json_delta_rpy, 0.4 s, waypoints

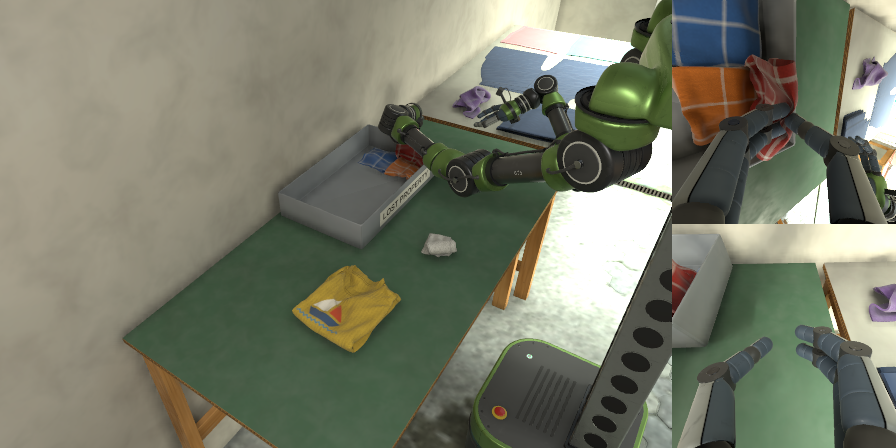R 575 -462 122, 82 -1 -57, 4 -100 8, 25, tips 0 -21 146, 12 21 146, -12 21 147. L 710 -229 140, 14 -58 -81, -11 -82 57, 0, tips 0 9 144, 12 -2 146, -12 -3 146. Base. Camera -27 1161 1004, 48 -61 -62, -81 -59 -4

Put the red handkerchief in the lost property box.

{"right": {"position": {"x": 0.1, "y": -0.1, "z": -0.2}, "thumb": {"thumb_x": 0.0, "thumb_y": -0.5, "thumb_z": -0.7}, "index": {"index_x": 0.0, "index_y": -0.2, "index_z": -0.1}, "middle": {"middle_x": 0.0, "middle_y": 0.5, "middle_z": -0.5}}, "left": {"position": {"x": 0.5, "y": 55.6, "z": -53.0}, "rotation": {"roll": 1.9, "pitch": 0.3, "yaw": 0.3}, "thumb": {"thumb_x": 0.0, "thumb_y": -9.8, "thumb_z": -4.5}, "index": {"index_x": 0.0, "index_y": 8.8, "index_z": -4.1}, "middle": {"middle_x": 0.0, "middle_y": 7.9, "middle_z": -3.7}}, "base": {"forward": 0.0, "left": 0.1, "turn_left": 0.0}}
